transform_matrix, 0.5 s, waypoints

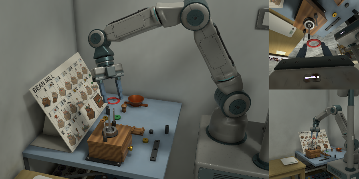R 492 172 235, -33 38 -87, -74 -67 -1, 51. Camera 169 1090 767, 23 -86 -46, -97 -26 1
matrix: 0.581 -0.744 -0.330 0.492 -0.643 -0.668 0.376 0.172 -0.500 -0.006 -0.866 0.235; gripper: 0.051

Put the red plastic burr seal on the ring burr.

matrix: 0.437 -0.865 -0.245 0.503 -0.745 -0.501 0.441 0.190 -0.504 -0.010 -0.863 0.165; gripper: 0.041
